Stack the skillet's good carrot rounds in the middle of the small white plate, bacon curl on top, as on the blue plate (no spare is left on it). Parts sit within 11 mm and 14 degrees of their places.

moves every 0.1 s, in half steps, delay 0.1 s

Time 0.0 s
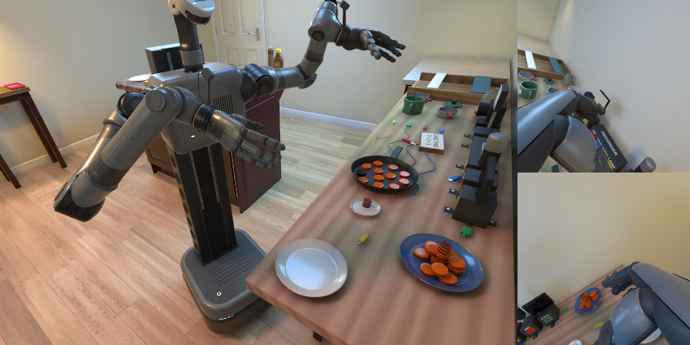C532 R506569396583546532531509405096t517487622i529606624m506607625r482607621e389598385 L600543478554546430421499439096t517513622i529394624m506393625r482393621e549577565

hold
Lm500502500
Lm500519499r501511502
Lm500544486r504542495
Li500501500m500556464r505564468
Lm500544457r504554450
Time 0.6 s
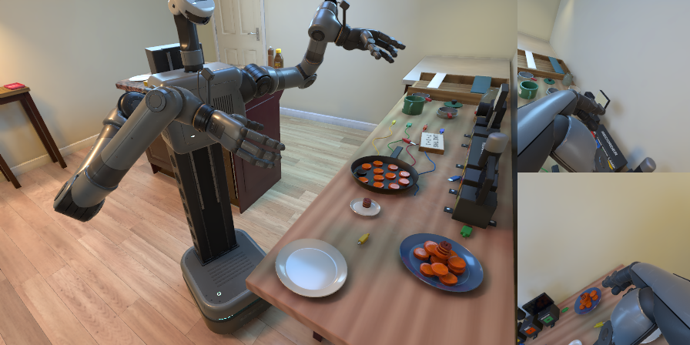C532 R506569396583546532531509405096t517487622i529606624m506607625r482607621e389598385 L600543478554546430421499439087t517513622i529394624m506425618r484420621e549577565

Lm500520467r501527455
hold
Lm500502493r500501492
Lm500500496r500499495
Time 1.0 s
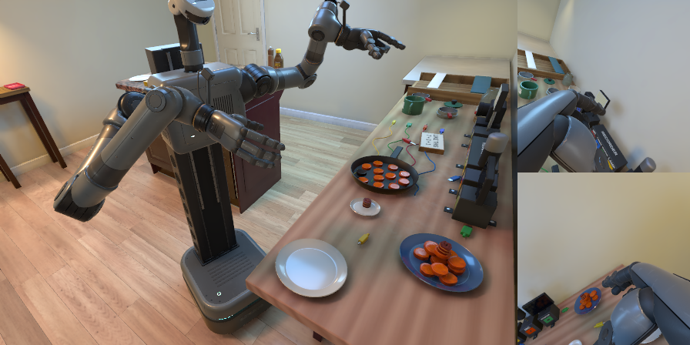C532 R506569396583546532531509405096t517487622i529606624m506607625r482607621e389598385 L600543478554546430421499439071t517513622i529395624m506456579r487461571e549577565

L499500498m500500497
L498504492498504501500r500499497
L492510482498510504500
L486516469495516507500e500504500
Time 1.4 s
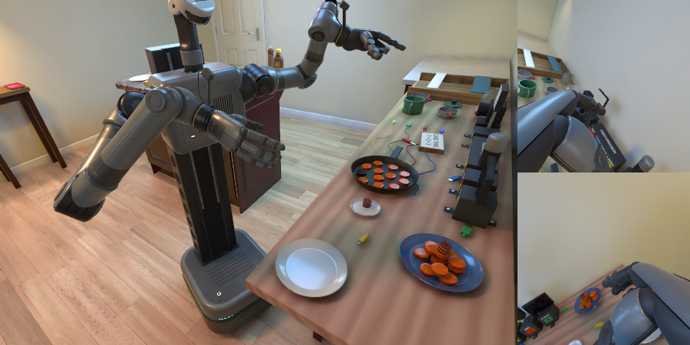C532 R506569396583546532531509405096t517487622i529606624m506607625r482607621e389598385 L600543476552546428420498440071t517513622i529395624m506456575r487460567e549578565

L479522456493524511500e497500502
L473526449490530515500e494502506
L463526440486534520500e496502505
L453526435479538524500e495506503
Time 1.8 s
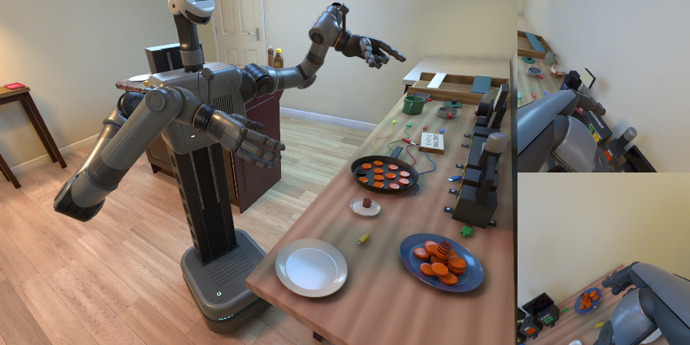C532 R506569396583546532531509405096t517487622i529606624m506607625r482607621e389598385 L594548466533545417411487457071t517513622i529395624m506456575r487460567e548578565

L445522432473540529500e494510506
L439514434467542535500e495514503
L435502438459542542500e491512505
L437488446454538548500e489508509
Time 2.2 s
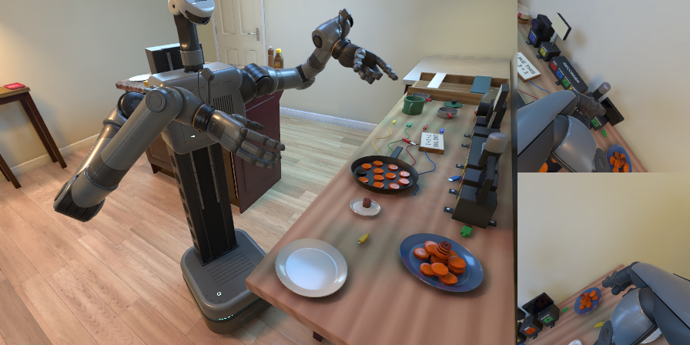C532 R506570396583546532531509405096t517487622i529606624m506607625r482607621e389598385 L580552450497529404409459491071t517513622i529395624m506456575r487460567e548579566

L446472458447532556500e489510509
L460456467442526563500e491514505
L472442479439520570500e492516502
L486432492438516577500e492516502
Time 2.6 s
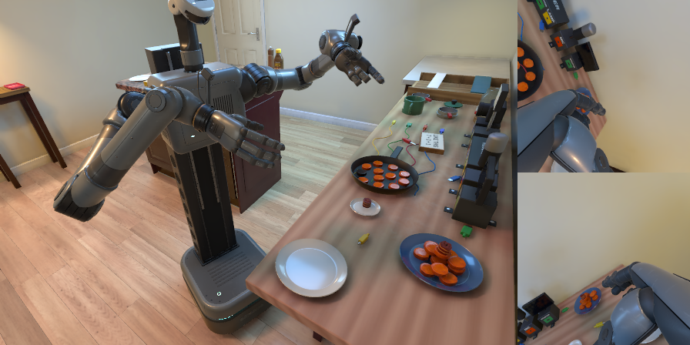C532 R506569396583546532531509405096t517487622i529606624m506607625r482607621e389598385 L569543441473481405437429532071t517513622i529395624m506456575r487460567e546581567

L501430502441512585500e494516501
L524436509445508592500e495516503
L549450518448504597500e496518498
L575474522451498600500e495520499
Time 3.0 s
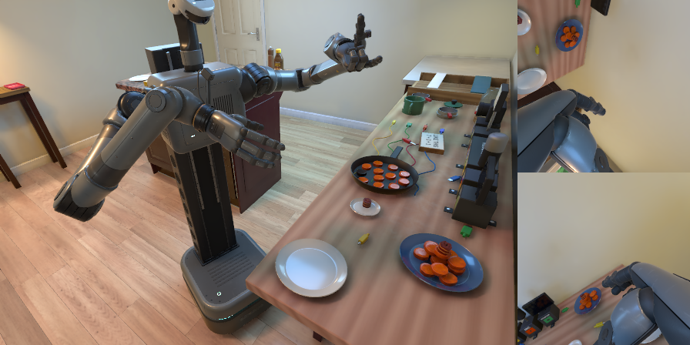C532 R506570396583546532531509405096t517487622i529606624m506607625r482607621e389598385 L572526443497433426490427567071t517513622i529395624m506456575r487460567e545583567

L594502522456494604500e495520499
L604532521463490604500e496518498
L605562518469486603500e496516498
L600590516477484604500e495514499
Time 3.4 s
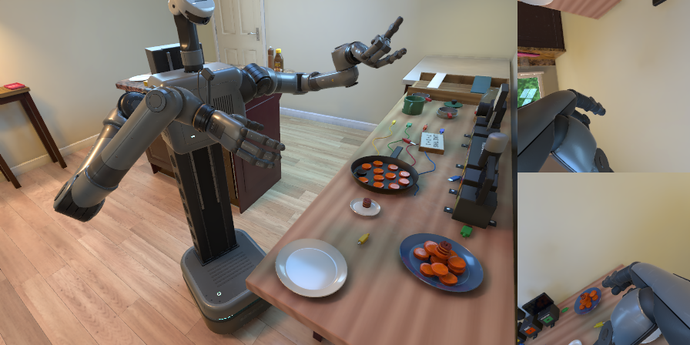C532 R506570396583546532531509405096t517487622i529606624m506607625r482607621e389598385 L595529448556434450531461587071t517513622i529395624m506456575r487460567e544587567

L588614512482484601500
L569634508489484597500
L549640509495484591500e496508500
L527642507500484583500e496510498
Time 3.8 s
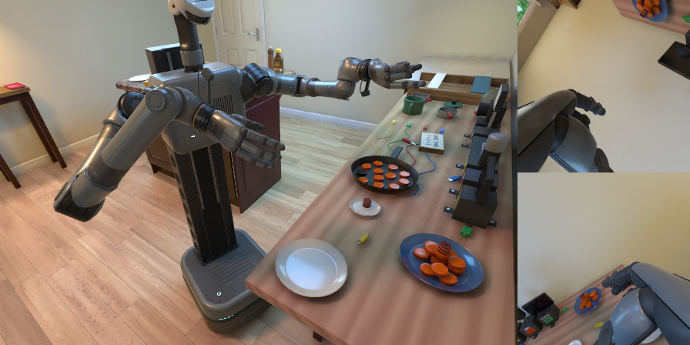C532 R506569396583546532531509405096t517487622i529606624m506607625r482607621e389598385 L614557451593486465535498594071t517513622i529395624m506456575r487460567e543589567

L507638505503486577500e497508499
L494628506505488569500e499504498
L483614507507488561500e498504501
L478598506508490553500e500502500
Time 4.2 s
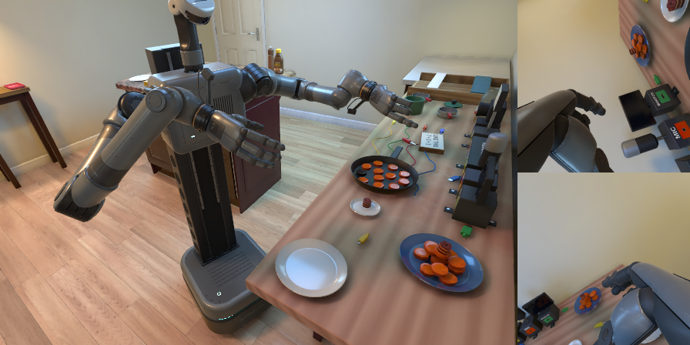C532 R506570396583546532531509405096t517487622i529606624m506607625r482607621e389598385 L615588453589538475522513597071t517513622i529395624m506456575r487460567e542592566

L475582505507494544500e500502500
L475562505506496534500e498502501
L480546505505496525500
L488526503504498514500
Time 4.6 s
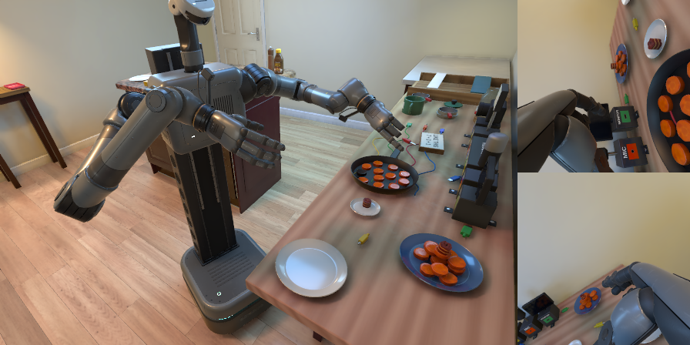C532 R506569396583546532531509405096t517487622i529606624m506607625r482607621e389598385 L609606454574565481513514598071t517513622i529395624m506456575r487460567e542593566

L496510500501498506500
hold
L500498500500500500500
hold
hold
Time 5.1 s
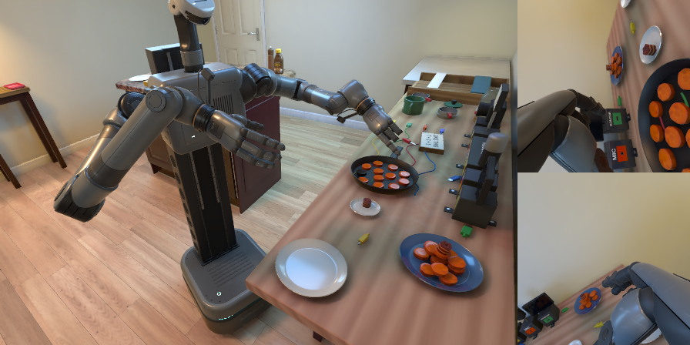C532 R506569396583546532531509405096t517487622i529606624m506607625r482607621e389598385 L608608455571568482511513598071t517513622i529395624m506456575r487460567e542593566

hold
R494500490500502500500 L500500500t500496501i499509501
R486500480500506500500 L500502500t500491502i499514502
R479500471500510500500 L500504500t500489501i499516501
R475500464500512500500 L500506500t500488500i499513500
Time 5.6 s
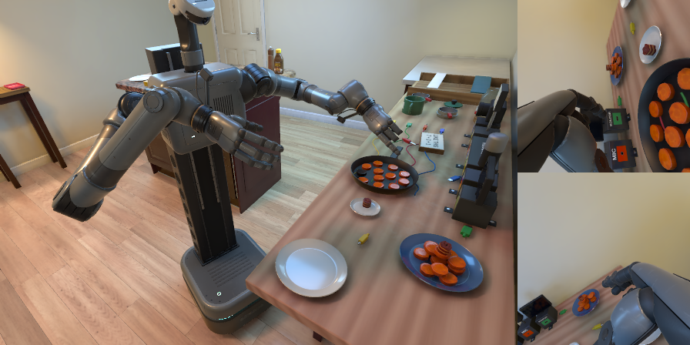C532 R505569394583546530529509405096t517487622i529606624m506607625r482607621e387598386 L608608455571568482512513598063t517509623i528403625m506456575r487460567e542593566

R470500455500514500500 L500508500t500488500i499511500
R465500451500516500500 L501512497t500487500i499511500
R457500446500518500500e464502521 L501514497t500487500i500505500
R452500445500518500500e463504524 L502514499t500495500i500505500
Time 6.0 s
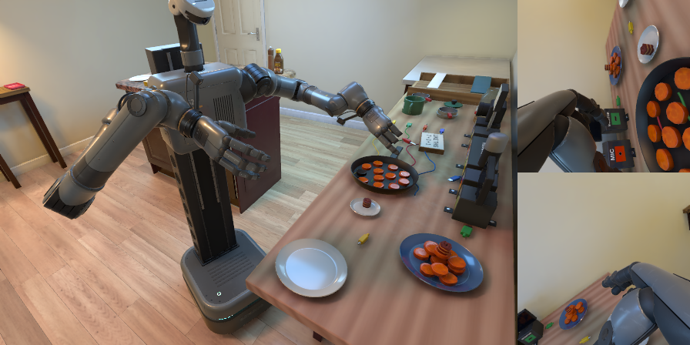C532 R498569384586546521519509402096t517487622i529606623m506607625r482607621e380598388 L608610454571568482512514598041t517494623i527418625m506456575r487460567e541593566

R446500443500520500500e459502526 L500518500t500494500i499507499m500500499r500500499
R441500442500522500500e459502528 L499520498t500501500i500502500r500499500
R438500441500522500500e460502530 L501520497t500498500
R435502443500522500500e461504532 L501524497t500496500i500503500
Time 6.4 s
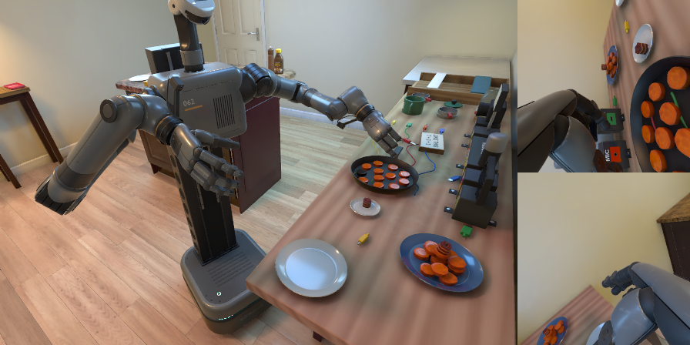C532 R487569371588546508504509400096t517487622i529606623m506607625r482607621e371598394 L609614454571568482511513598029t517486624i526426625m506456575r487460566e541595566

R430500446500522500500e464506534 L502526496t501486499i499513498m500500497r500500497
R426500448500524500500e470508536 L502526496t500498500i500501500m500500501r500501500
R425500451500524500500 L501522497i501494500m500500501
R426502455500524500500 L500522500r500500502
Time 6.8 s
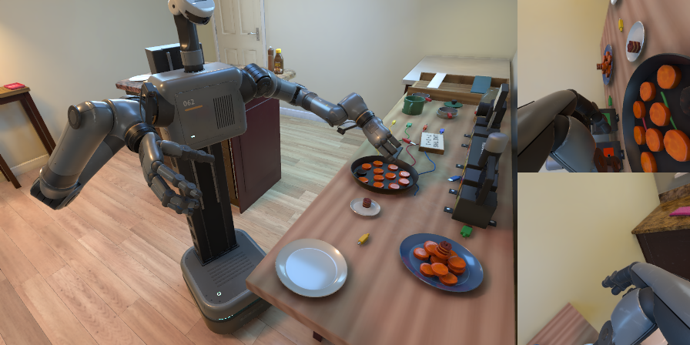C532 R471569358588546493488509401096t517487622i529606623m506607625r482607621e363600402 L609619453571568482511514598018t518479623i525432624m506456573r487459565e540598565

R424500461500522500500 L502520499
R426500464498522501500 L502518499
R428500468498522501500e484514532 L501516497t500501500
R430500471500520500500e487516530 L501514497
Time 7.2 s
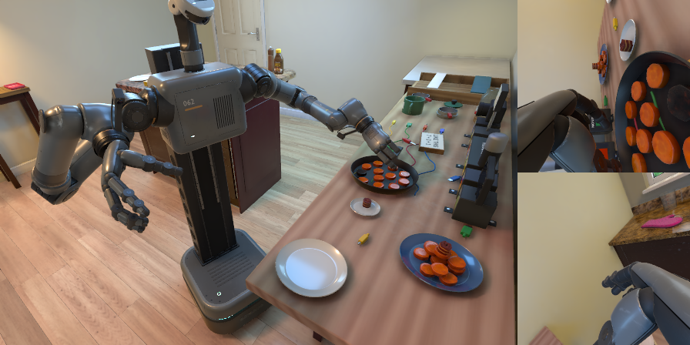C532 R455570348586546478471509405096t517487622i529606623m506607625r482607621e356602410 L610624453571568482511514598028t517484624i526423624m506456575r487460567e539600564

R436500477501518502500e488512528 L502512499
R441500481501516502500 L502510499
R445500485500514500500 L500508500
R454500488500512500500 L500508500
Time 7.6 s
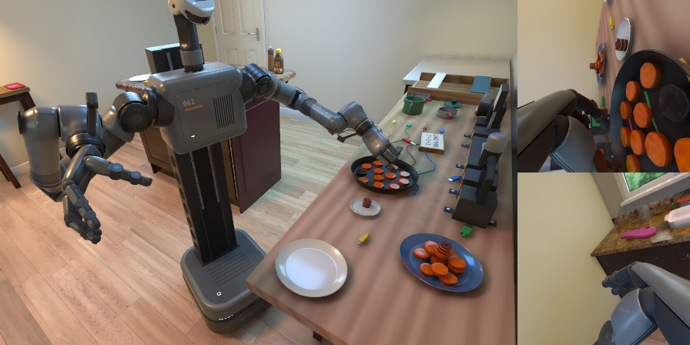C532 R440569342582547467458509410096t517487622i529606623m506607625r482607621e354605416 L610626453571568482511514598028t517484624i526423624m506456575r487460567e539602563

R463500491500510500500
R471500494500508500500 L500502500
R486500496
R496500498500502500500
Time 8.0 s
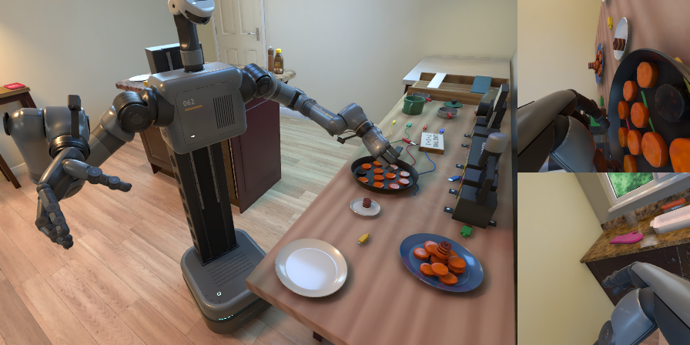C532 R431570340579546461452509413096t517487622i529606623m506607625r482607621e352606421 L610627453571568482511514598029t517484624i526423624m506456575r487460567e538602563

R500500500
hold
L500502500
L498508501
L499518503
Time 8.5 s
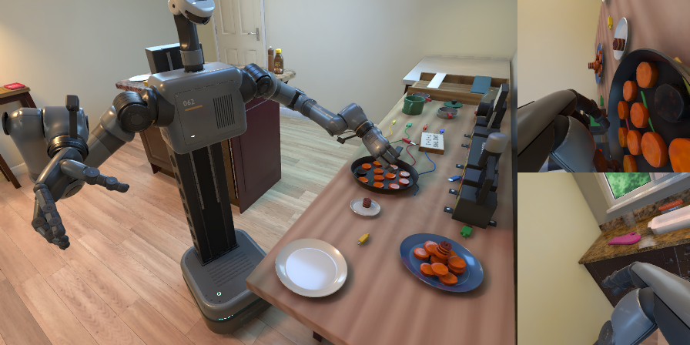C532 R431570340579546460451509413096t517487622i529606623m506607625r482607621e352606421 L610628453571568482511514598029t517484624i526423624m506456575r487460567e538602563

L499530503
L499538503
L499534503
L500522500
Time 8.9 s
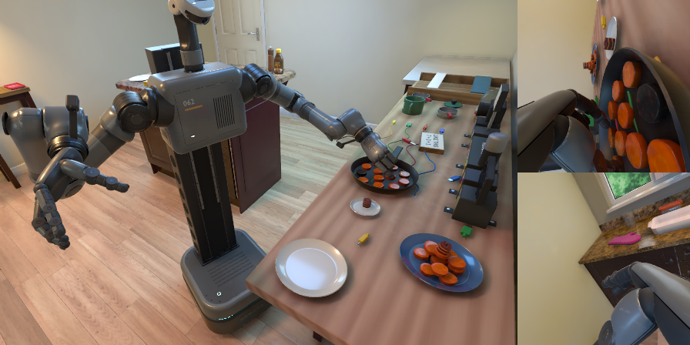C532 R431570340579546460451509413096t517487622i529606623m506607625r482607621e352606421 L610634453571568482511514598029t517484624i526423624m506456575r487460567e536605563

L500510500
hold
hold
Lt501497500i500502500
Lt501495500i500504500
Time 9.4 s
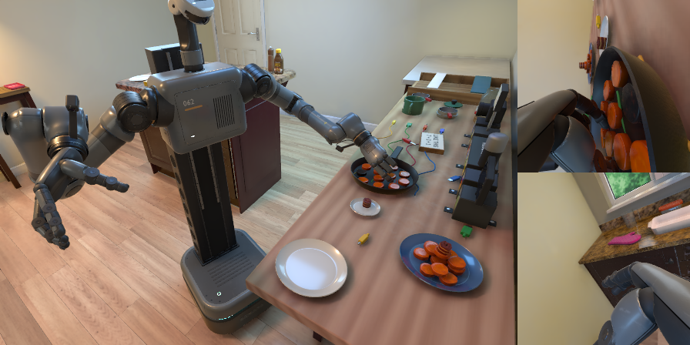C532 R431570340579546460451509413096t517487622i529606623m506607625r482607621e352606421 L610636453571568482511514598028t516484623i526423624m506456575r487460567e535607562

hold
Lt501495500i500504500
Lt501496500i500504500
Lt501496500
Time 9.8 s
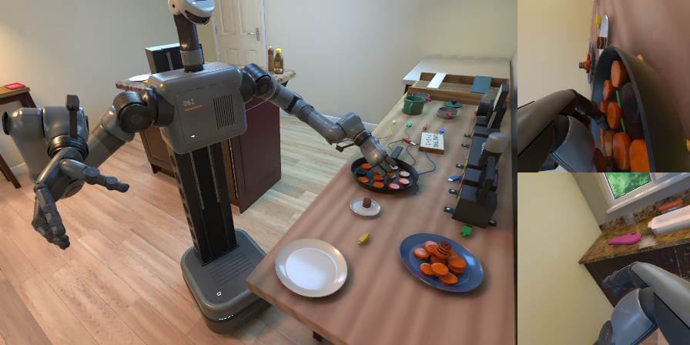C532 R431570340579546460451509413096t517487622i529606623m506607625r482607621e352606421 L610637453571568482511514598022t516480623i526427624m506456575r487460567e535607562

Lt501496500i500503500
Lt501496500i500503500
Lt500496500i499503500
Lt500501500i500501500
Lt500497499i500502499m500500499r500500499
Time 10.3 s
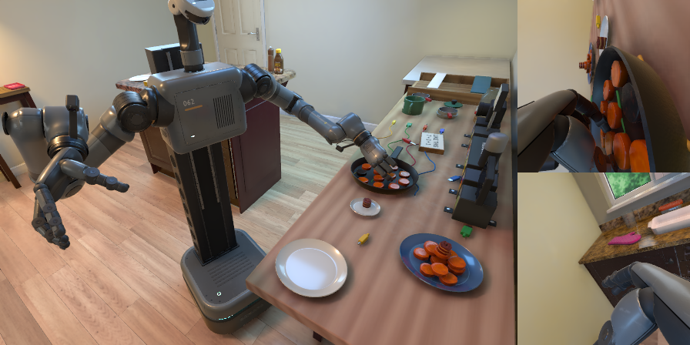C532 R431570340579546460451509413096t517487622i529606623m506607625r482607621e352606421 L610636453571568482511514598017t517477624i526430625m506456575r487460567e535607562

Lt501496499i500503499m500500497r500500497
hold
Li500503500m500500497r500500497
Lm500500497r500500497
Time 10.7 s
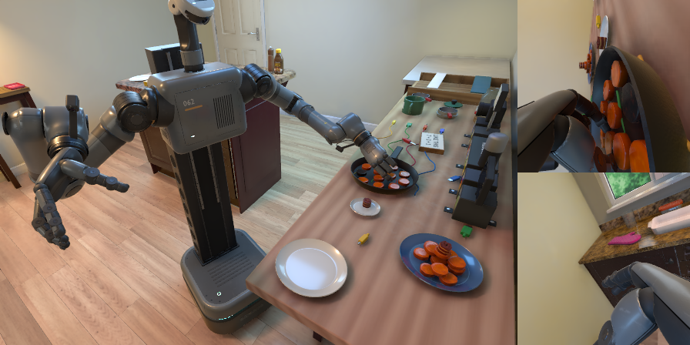C532 R431570340579546460451509413096t517487622i529606623m506607625r482607621e352606421 L610637453571568482511514598016t517476623i526430624m506456572r487459565e535607562

Lt500497500
Lm500500498r500499498
hold
L500490500
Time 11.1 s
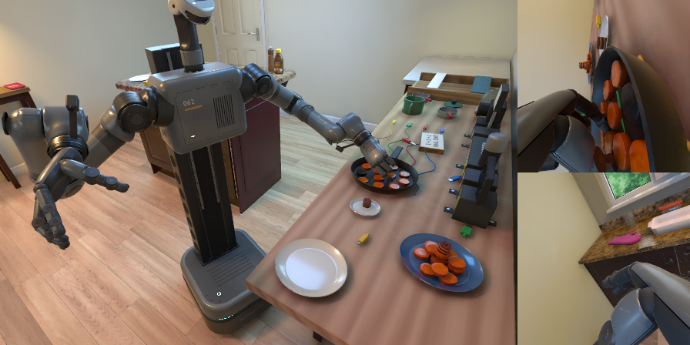C532 R431570340579546460451509413096t517487622i529606623m506607625r482607621e352606421 L610636453571568482511514598016t517476624i526430625m506456570r487459562e535607562

L499476498
L493456492500502500500
L483440482500504500500t501496499i500504499
L464442461500504500500
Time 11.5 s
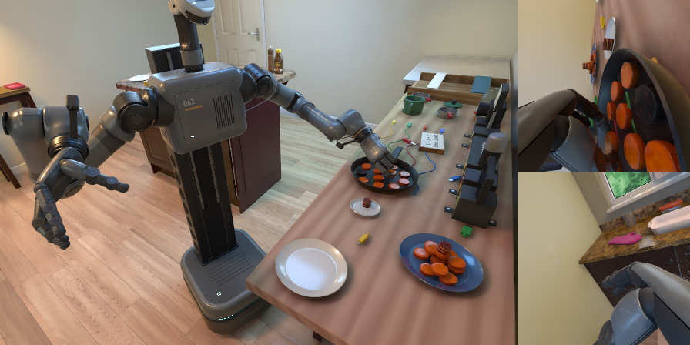C532 R431570340579546460451509413096t517487622i529606623m506607625r482607621e352606421 L609631452571568482512514598016t516476624i526430625m506456569r487459561e537604563

L444452440500506500500
L435468427500506500500
L430482423500506500500
L427490422500508500500
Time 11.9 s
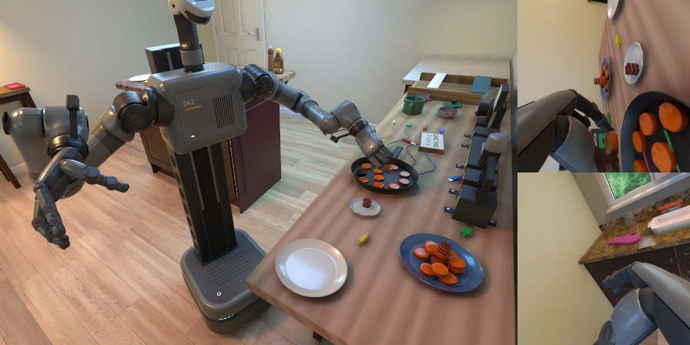C532 R431570340579546460451509413096t517487622i529606623m506607625r482607621e352606421 L598621441570568479516513598016t517476623i526431625m506456569r487459561e542605557

L427496425500508500500e517534437
L427498425500508500500e514536432
L427500425498510501500e513532430
L428500424498510501500e511530427
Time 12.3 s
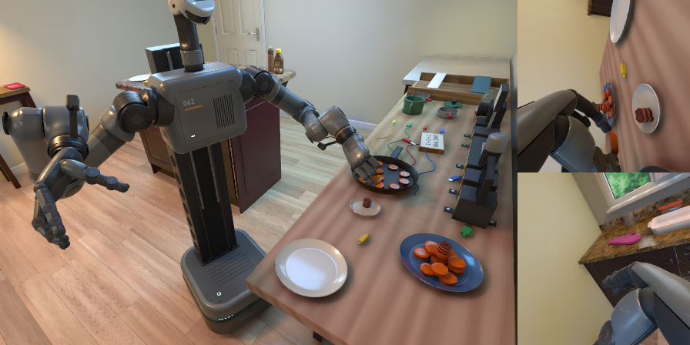C532 R431570340579546460451509413096t517487622i529606623m506607625r482607621e352606421 L582620424569568476521513597016t517476623i526431625m506456569r487459561e547612544

L428500424500510500500
L427498425500510500500
L427500425498508501500
L427500425498508501500
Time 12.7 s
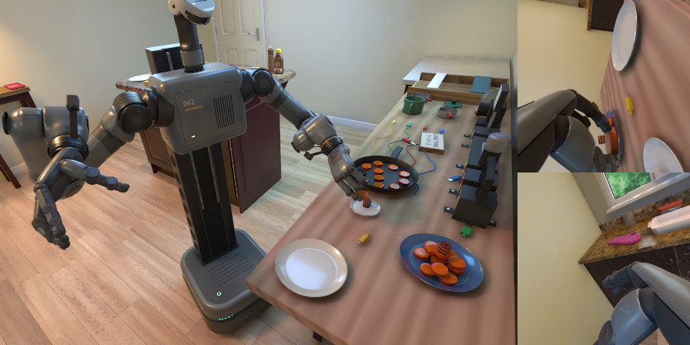C532 R431570340579546460451509413096t517487622i529606623m506607625r482607621e352606420 L567620407567568471528513595016t517476623i526431625m506456569r487459561e549618527

L427500425500510500500
L428500426500510500500
L427500425501508502500
L428502424500508500500
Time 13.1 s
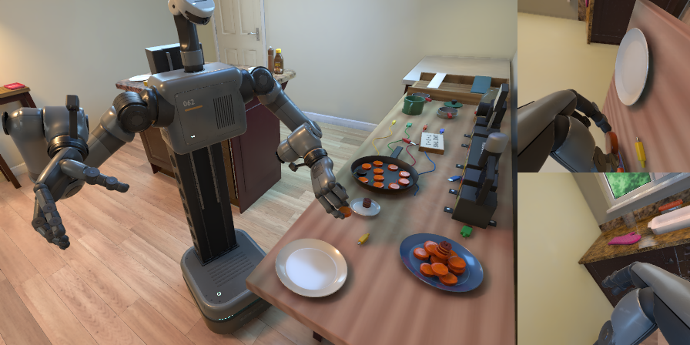C532 R431570340579546460451509413096t517487622i529606623m506607625r482607621e352606420 L551620390566568467534513593016t517476623i526431625m506456569r487459561e547622508

L429508425498508501500
L429516428498508501500
L433524432500508500500i500505499
L447534448500506500500t501495499m500500499r500500499
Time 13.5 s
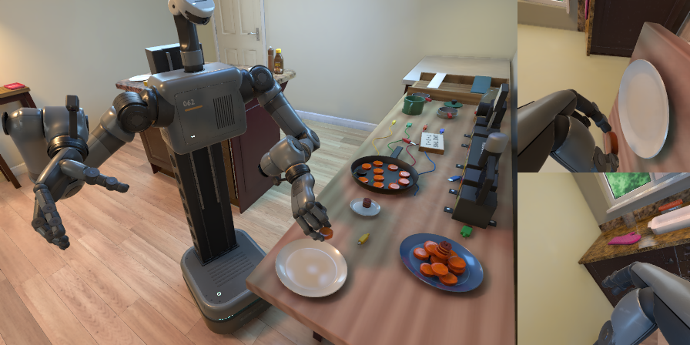C532 R431570340579546460451509413096t517487622i529606623m506607625r482607621e352606420 L535622373563568464538513591016t517476623i526431625m506456569r487459561e541623490

L462540462498504501500t501494499i499506499m500500498
L480536481r500500498
L494524494t501496499i500504499
L500514500500502500500t501496500
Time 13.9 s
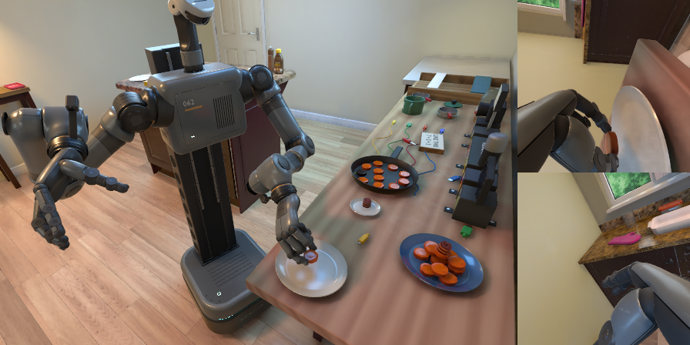C532 R430570340579546460451509413096t517487622i529606623m506607625r482607621e352606420 L526629364562568462541513590015t517476623i526431625m506456567r487459560e536623483

Lm500500501r500500501
hold
hold
L502504499
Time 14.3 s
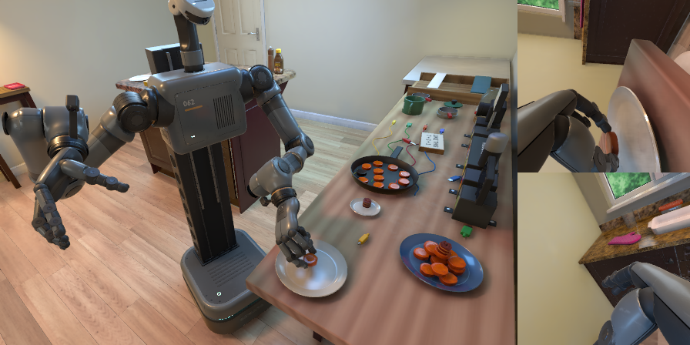C532 R431570340579546460451509413096t517487622i529606623m506607625r482607621e352606420 L526631364562568461542513590016t517476624i526431624m506456568r487459560e536624484

L502510499
L500518500
L500524500
L500520500
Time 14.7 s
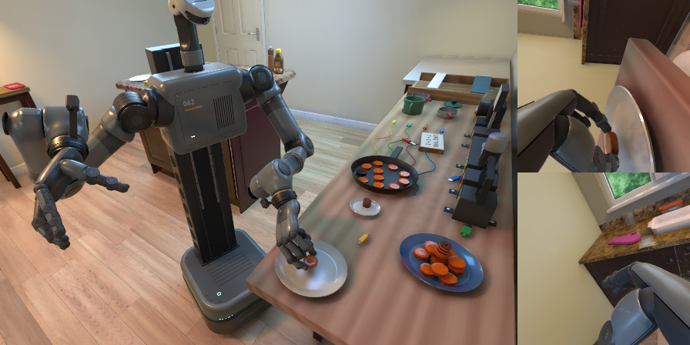C532 R431570340579546460451509413096t517487622i529606623m506607625r482607621e352606420 L527633363562568461542513590016t517476624i526431624m506456568r487458560e535624484

L500512500
L500506500
hold
hold
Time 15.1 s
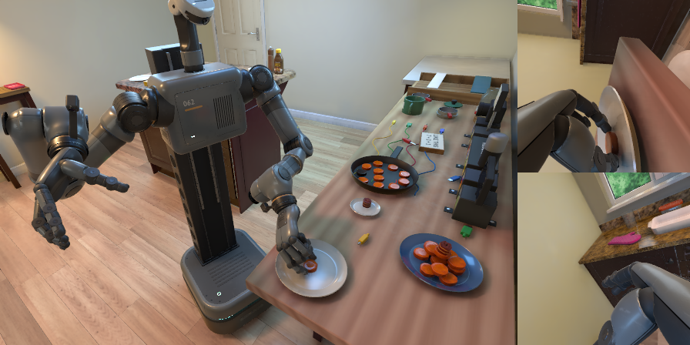C532 R431570340579546460451509413096t517487622i529606623m506607625r482607621e352606420 L526637363562568461542513590016t517476624i526431624m506456568r487458560e535625485

L500500500t500498500i500502500
L500498500t500499500i500501500
Lt500501500i500499500
L502496499t500502500i500498500
L500488500t500503500i500497500
L501478502t500503500i500497500
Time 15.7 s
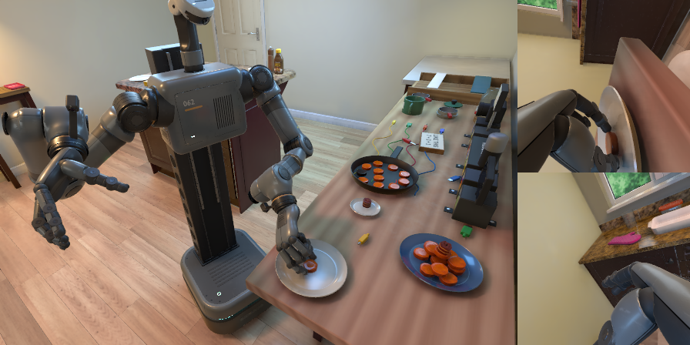C532 R431570340579546460451509413096t517487622i529606623m506607625r482607621e352606420 L526636363562568461542513590018t516477624i526430625m506456568r487458560e535625485

L508456509500496500500t500507500i500494500m500500503r500501502
L518440520500490500500m500500505r500501504
L536442542501484502500m500500505r500501505
L554454561501480502500m500500504
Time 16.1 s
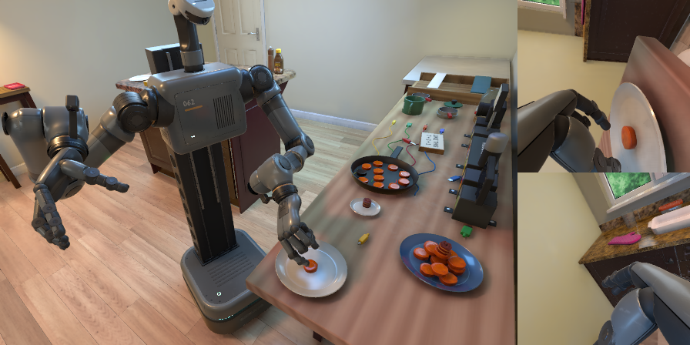C532 R431570340579546460451509413096t517487622i529606623m506607625r482607621e352606421 L528628365563568463539513591026t516483624i526424625m506456571r487459562e536624484

L564470574500476500500r500500503
L568484578500474500500
L568492578501474502500
L568496578501472502500
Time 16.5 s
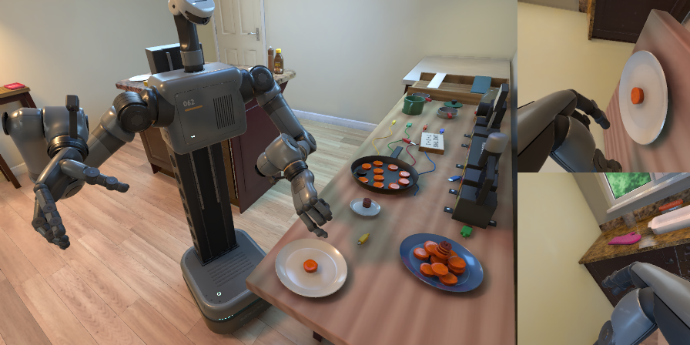C532 R431570340579546460451509413096t517487622i529606623m506607625r482607621e352606421 L541620381568569474523514596029t516485624i526423625m506456574r487460566e539625493

L568500578503470501500e511502556
L569502580503470501500
L569500580500470500500
L568500578500472500500
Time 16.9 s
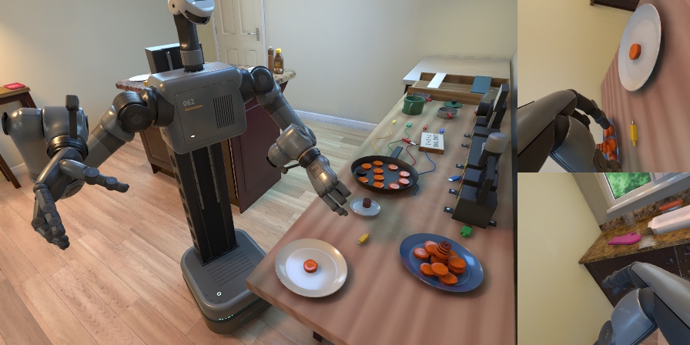C532 R431570340579546460451509413096t517487622i529606623m506607625r482607621e352606421 L556620399571570489502513599029t516485624i526423625m506456574r487460567e541626506

L568500578501472502500
L568500578501470502500
L571502579500470500500
L570502577500472500500
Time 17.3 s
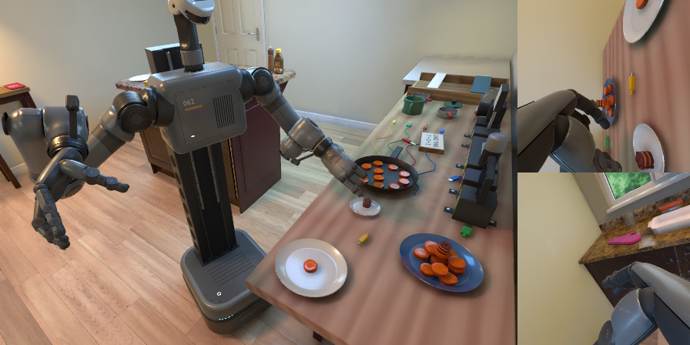C532 R431570340579546460451509413096t517487622i529606623m506607625r482607621e352606421 L571620417570571504481513597029t516485624i526423625m506456574r487460567e541626518

L568502578503474501500
L568504578501474502500
L568508578500474500500
L565514576500476500500e492492546
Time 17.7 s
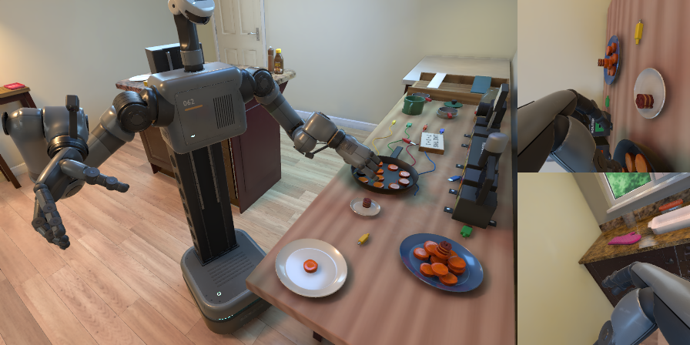C532 R431570340579546460451509413096t517487622i529606623m506607625r482607621e352606421 L586620435567572518461513591029t516485624i526423625m506456574r487460567e539626528

L555522563500480500500e492492542
L541526548500486500500
L524526530502492499500
L510522513502496499500
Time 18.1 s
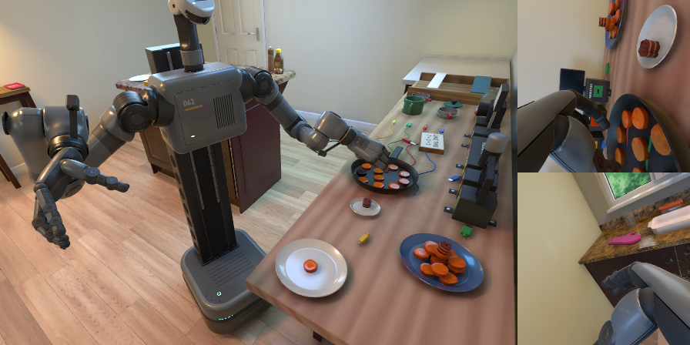C532 R431569340579546460451509413096t517487622i529606623m506607625r482607621e352606421 L598625449563572528448513585029t516485624i526423625m506456574r487460567e537624537

L504512502
hold
hold
hold
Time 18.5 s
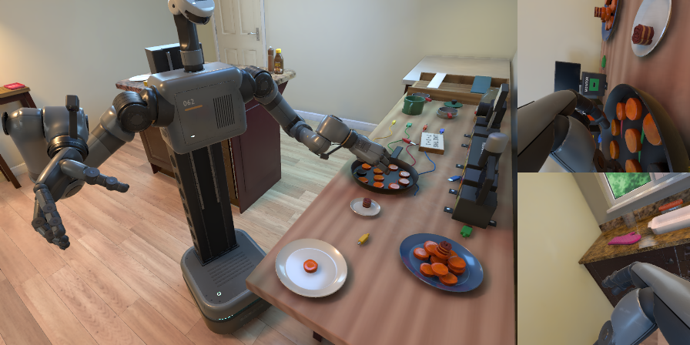C532 R431570340579546460451509413096t517487622i529606623m506607625r482607621e352606421 L599628451563572529447513584029t516485624i526423625m506456574r487460567e536624539

L499508498
L500518496
L501530497
L499538498
L500534500
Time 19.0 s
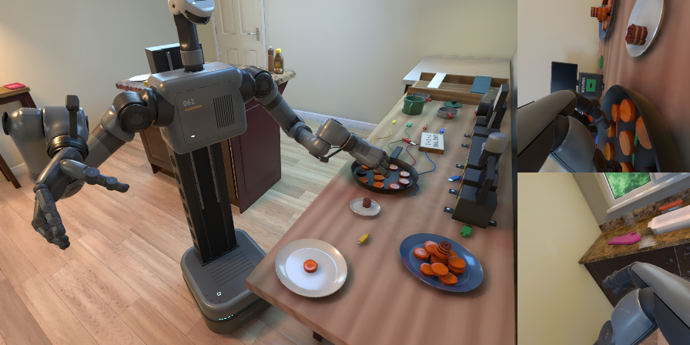C532 R431570340579546460451509413096t517487622i529606623m506607625r482607621e352606421 L599631450563572529447512584029t516485624i526423625m506456574r487460567e535625539

L500520500
L500510500
hold
hold
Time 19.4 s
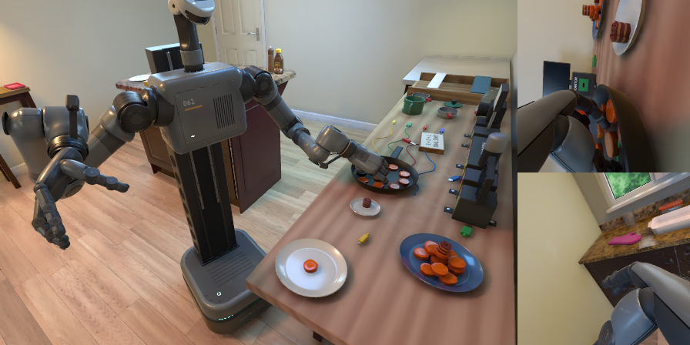C532 R431570340579546460451509413096t517487622i529606623m506607625r482607621e352606421 L599636450563572529447513584029t516485624i526423625m506456574r487460567e533626540

Lt501494499i500504500
hold
Li500504500
Lt501496500i500504500
Li499504500
